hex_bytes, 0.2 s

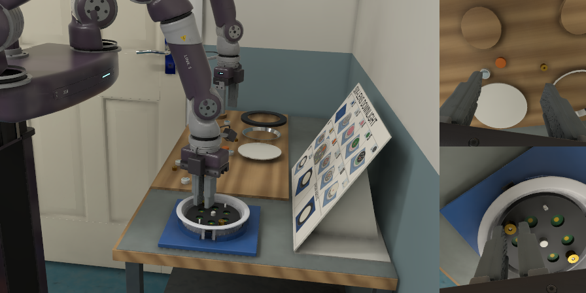R -17 503 973, 1 100 0, 89 -1 -46, 17. L 35 413 1414, 0 100 -1, 45 1 89, 72. Base. Camera 553, 1 36 93, 100 -4 0

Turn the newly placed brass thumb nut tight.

80A829804806808258D188008008008008008003AA800800800
